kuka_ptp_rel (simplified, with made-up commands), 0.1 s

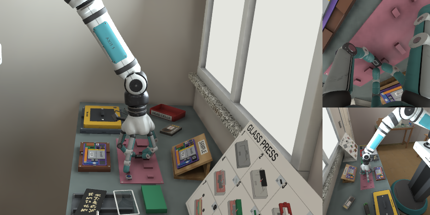R joints -4 58 88 -1 28 5, 669 37 19, 12 0 -99, 99 0 12, 24, tips 0 -20 133, 108 -35 133, 12 16 132, -12 16 133, -104 -34 136. Torso joints 758. Camera 698 -1165 615, 2 94 -33, 100 1 9

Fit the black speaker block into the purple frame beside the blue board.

PTP_REL {A1 0.13, A2 0.40, A3 -1.68, A4 0.35, A5 3.35, A6 -0.39}
GRIP(21.9)
